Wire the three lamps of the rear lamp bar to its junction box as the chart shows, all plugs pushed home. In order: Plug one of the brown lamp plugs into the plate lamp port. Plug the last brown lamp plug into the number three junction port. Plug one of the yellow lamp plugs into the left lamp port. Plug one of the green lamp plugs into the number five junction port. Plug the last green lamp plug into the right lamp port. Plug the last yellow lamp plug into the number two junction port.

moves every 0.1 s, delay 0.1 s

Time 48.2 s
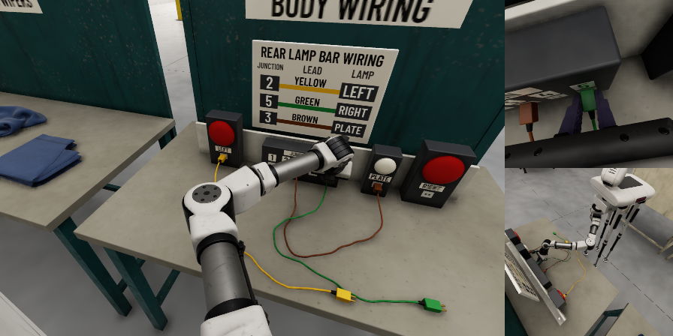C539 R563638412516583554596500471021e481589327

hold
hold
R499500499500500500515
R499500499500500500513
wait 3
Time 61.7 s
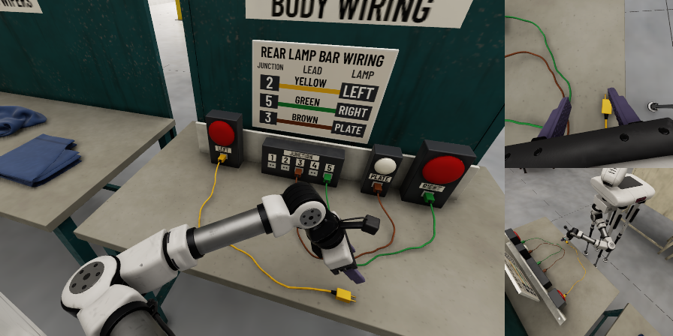C539 R558629325559581499498500400060e439603294

R486513491499508501500
R494507496
R499502499500501500500
hold
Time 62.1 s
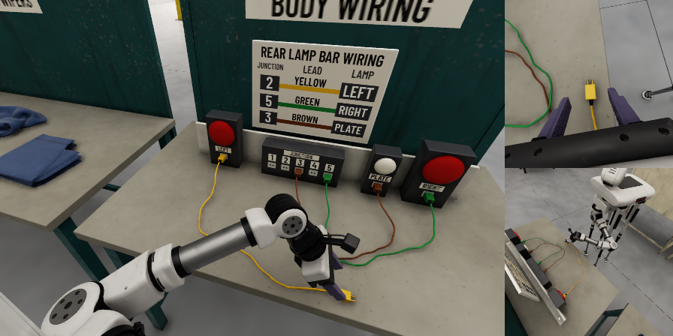C539 R549636319557582490483500402060e436608287

hold
R505505500500502500478
R511513499500505501500
R514522498500508501500
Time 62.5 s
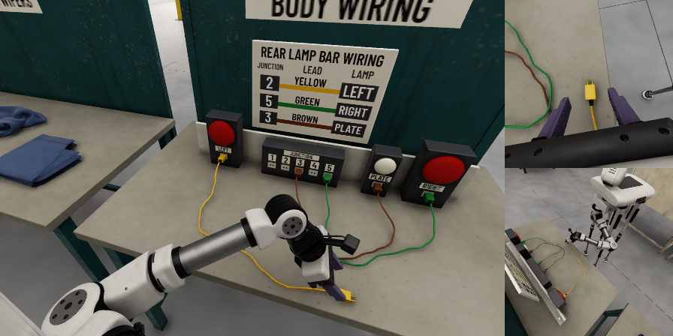C539 R549636319557582489481500402060e437608287

R512527498500510500500
R507526498500507500500
R502520499501503500500
R500511500
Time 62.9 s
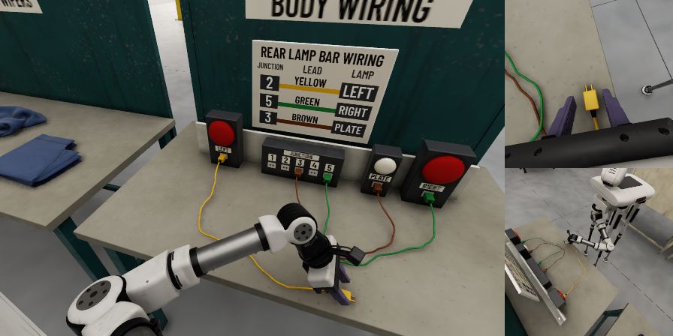C539 R554647318555582483470500405038e441612292

R499503501500500500500
R500500500
R500500500500500500462
hold
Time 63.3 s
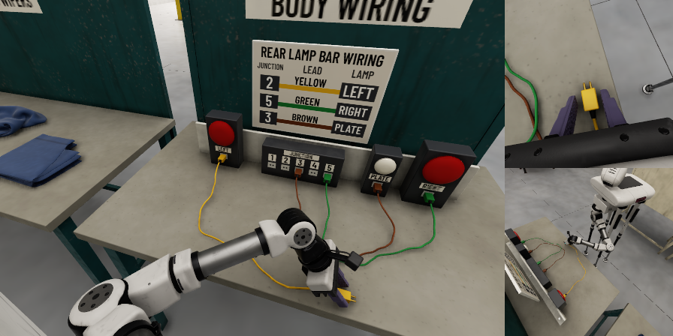C539 R554649318555582482469500405038e441613291

hold
hold
hold
hold
hold
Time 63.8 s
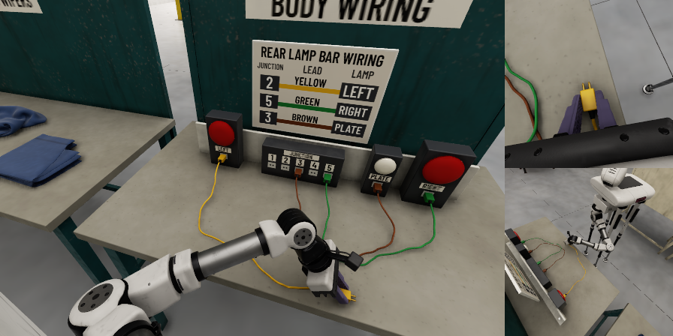C539 R554649318555582483469500405022e441613291

hold
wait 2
R499491503500498500500
R498482507500494500500
R496472514500489500500
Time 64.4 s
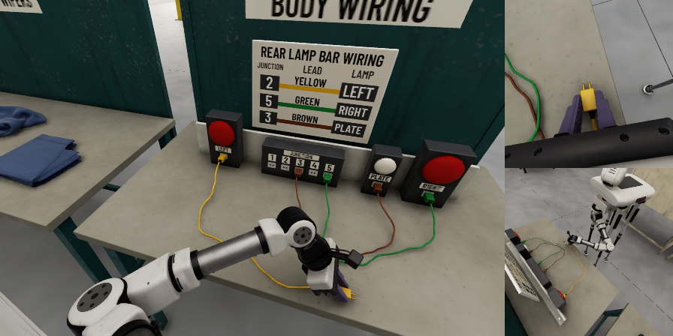C539 R554647319555582484471500404021e441613291

R495467521500485500500
R493468528500482500500
R491474534500481500500
R489480540500481500500e498490502
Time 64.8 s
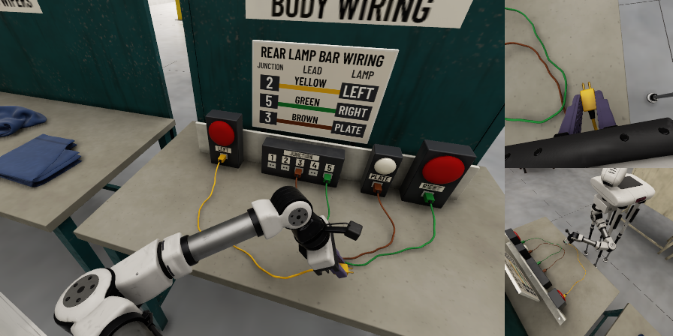C539 R552636327557582494490500401021e439606292

R488486543500481500500
R487491544500481500500
R486495545500481500500
R486497546500481500500
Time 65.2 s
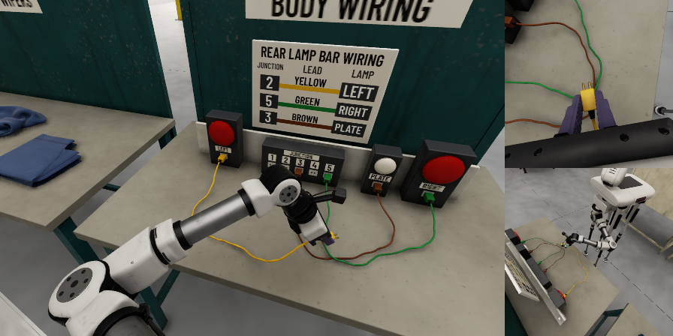C539 R546629344556582510518500402021e438602293

R486498546500481500500
R486498545500481500500
R485499545501481500500
R485499545501481501500
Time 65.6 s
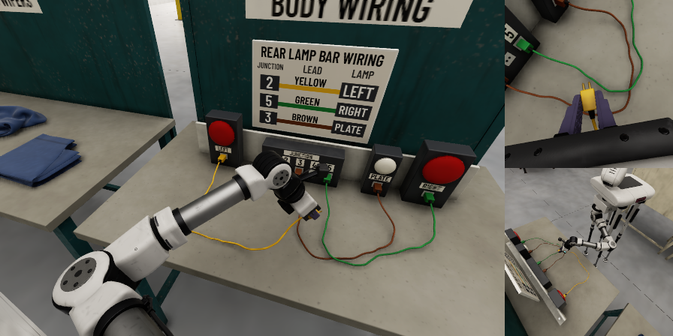C539 R539628365551582526547499411021e439599296

R485499545500481501500
R486498545500481500500
R485499545501481500500
R485500545501481500500
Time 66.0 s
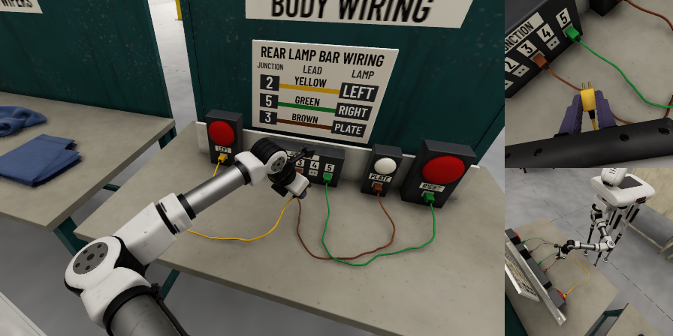C539 R533627384542582539569499427021e442596300

R486503545500481501500
R488507544500481501500
R490512543500482500500
R493518540501482500500
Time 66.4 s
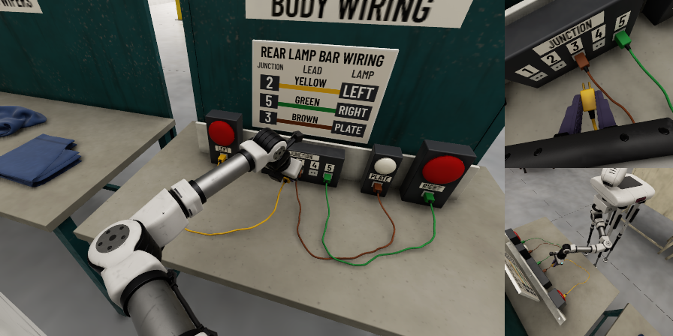C539 R527629402529582549586500449021e448593307

R496522536501482500500
R498521527501486501500
R499516518500490501500
R500509509500495500500
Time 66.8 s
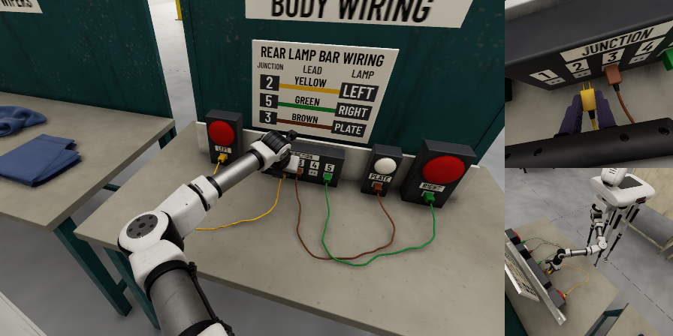C539 R525636416518582554595500469021e456595314

R501504503500498500500
hold
R500500499
hold
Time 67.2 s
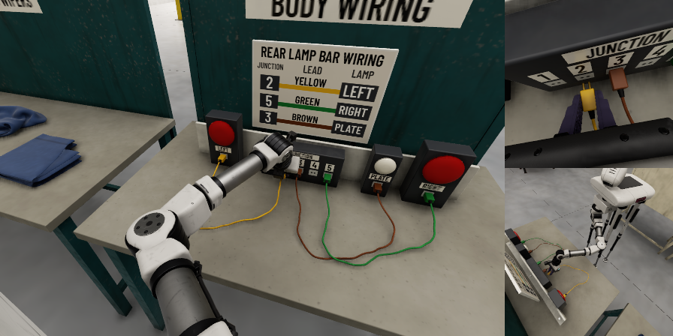C539 R525638417516582555596500472021e459595315

R500499501
R502499503
R502499503
R501500503
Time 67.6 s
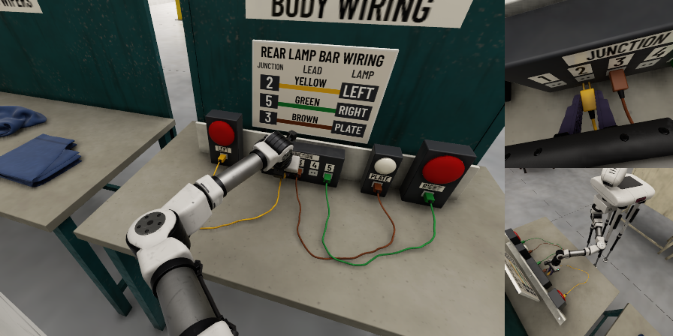C539 R525638418516582555596500472021e459595316

R501500504
R502500505
R502500506
R502500506
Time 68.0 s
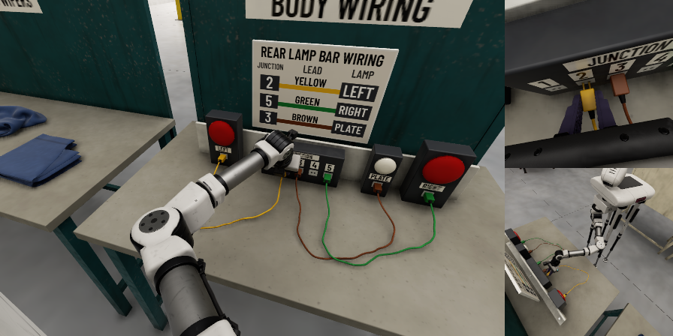C539 R526638420516582555596500472021e460595317

R502500506
R502500506
R502500507
R502500508
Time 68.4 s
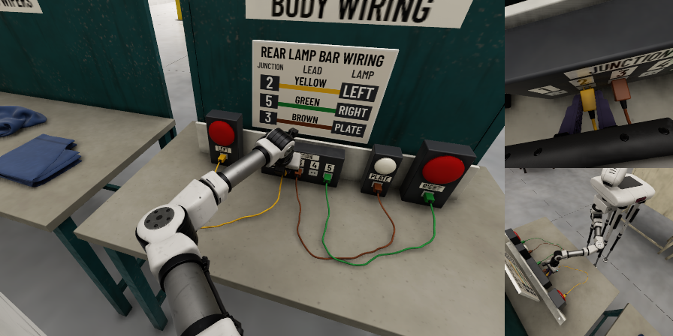C539 R526638422516583554596500472021e462594318

R503500509
R503501510
R503500510
R500501501501500500500
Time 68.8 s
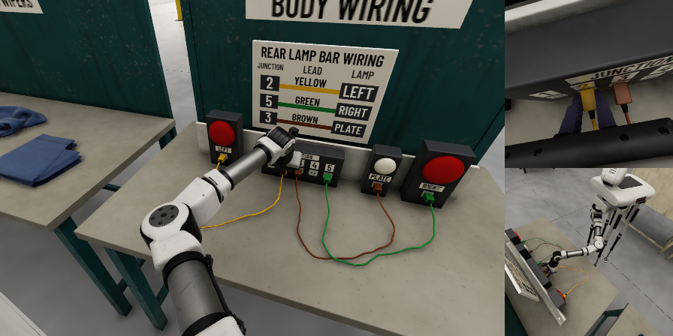C538 R527638423516583554596500472021e464594319

hold
hold
hold
hold
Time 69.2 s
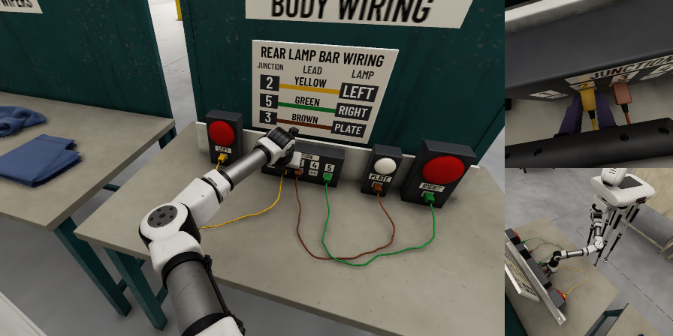C539 R527638423515583554596501472021e464594319

hold
R500500500501500499500
R500500499
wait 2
R500500499500500500514
R500500499500500500513
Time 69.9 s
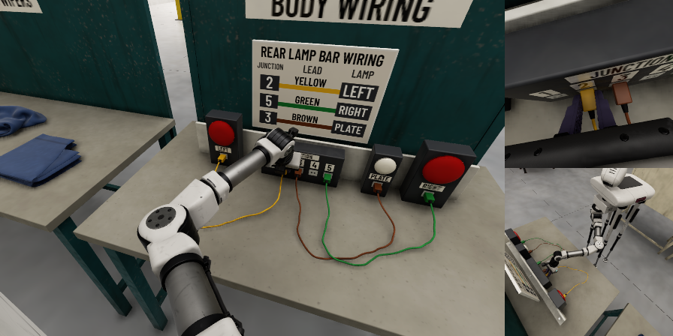C539 R527638423516582555596500472021e463595318

hold
hold
hold
hold
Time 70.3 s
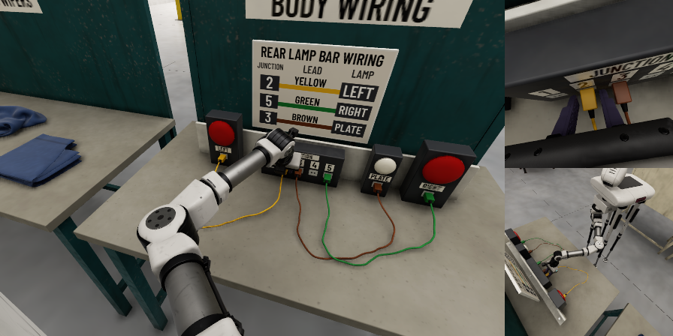C539 R527638422516582555596500472034e463595318

R499496498
R498489494
R496478487
R494468481
R491462474
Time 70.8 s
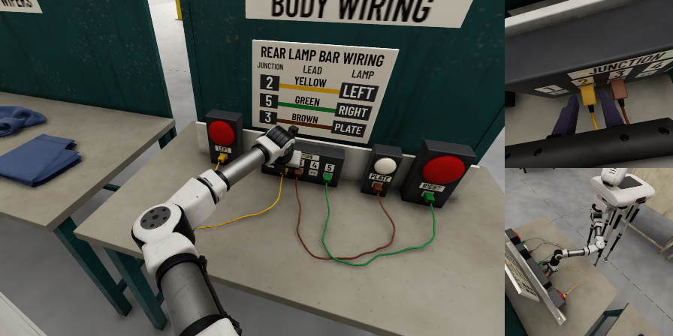C539 R526633420516582555596500472034e460593317

R489463467
R488465462500500500526
R487469459
R487472458
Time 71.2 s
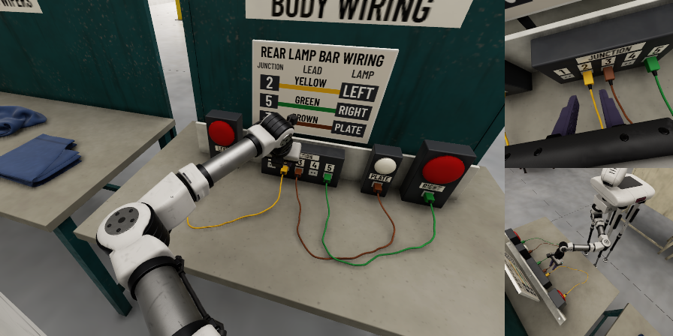C539 R522618407516581556596500472034e451586310

R487476460
R490480466
R492486475
R495492485
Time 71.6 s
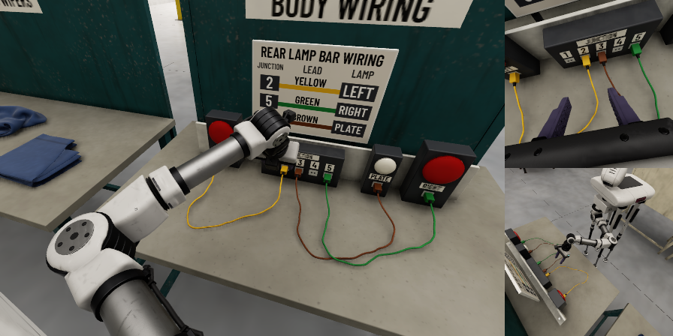C539 R517607391516581556596500472060e441582301

R498497494
hold
R501500500
hold
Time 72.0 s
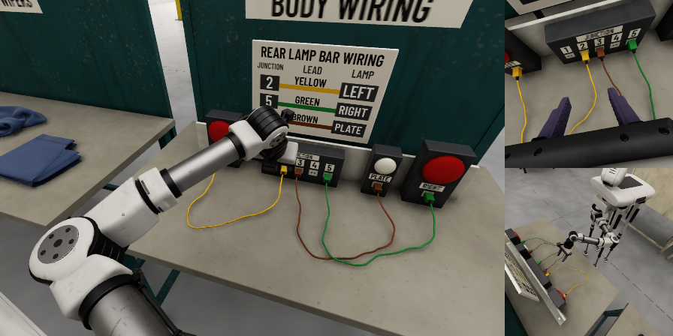C539 R516605386516582556596500472060e439581298

hold
hold
hold
hold
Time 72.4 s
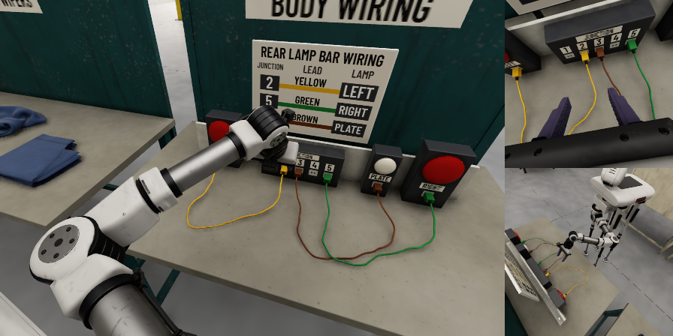C539 R516605386516582556596500472060e439581298

hold
hold
hold
hold
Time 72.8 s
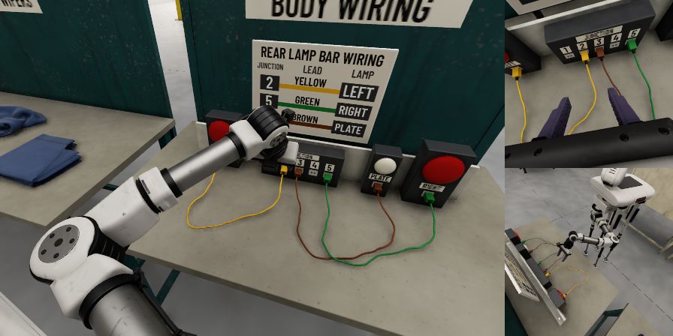C539 R516605386516582556596500472060e439581298

done
